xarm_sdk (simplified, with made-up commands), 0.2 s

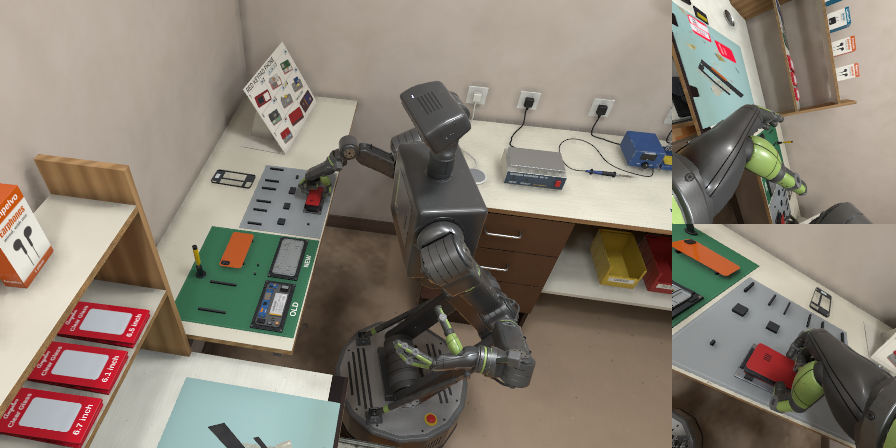R 309 -381 24, 6 21 -98, 97 -25 0, 25, tips 16 19 107, 16 75 108, 6 44 69, -10 41 61, -22 40 55. L 117 346 267, 57 -77 28, -81 -49 32, 96, tips 15 12 123, 21 -106 124, 4 -106 125, -13 -107 122, -28 -104 102. Base. Camera 372 950 1193, -7 -71 -70, -100 8 2
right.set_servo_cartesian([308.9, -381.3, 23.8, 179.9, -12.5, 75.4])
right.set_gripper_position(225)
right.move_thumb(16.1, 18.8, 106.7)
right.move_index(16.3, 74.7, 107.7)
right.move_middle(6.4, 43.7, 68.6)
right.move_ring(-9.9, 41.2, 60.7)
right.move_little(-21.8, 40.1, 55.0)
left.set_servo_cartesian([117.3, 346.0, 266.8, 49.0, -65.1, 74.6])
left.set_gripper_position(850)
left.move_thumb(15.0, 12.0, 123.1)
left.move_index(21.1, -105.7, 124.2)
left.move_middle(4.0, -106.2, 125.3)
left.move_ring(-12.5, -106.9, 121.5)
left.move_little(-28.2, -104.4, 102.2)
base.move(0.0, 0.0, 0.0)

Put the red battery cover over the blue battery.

right.set_servo_cartesian([309.3, -382.0, 22.3, 178.7, -12.2, 76.1])
right.set_gripper_position(94)
right.move_thumb(16.6, 22.4, 105.9)
right.move_index(17.1, 71.4, 107.6)
right.move_middle(6.4, 43.7, 69.0)
right.move_ring(-9.9, 41.3, 60.5)
right.move_little(-21.5, 40.1, 55.0)
left.set_servo_cartesian([117.3, 346.0, 266.8, 49.1, -65.1, 74.5])
left.move_thumb(15.0, 11.9, 123.1)
left.move_index(21.1, -105.6, 124.2)
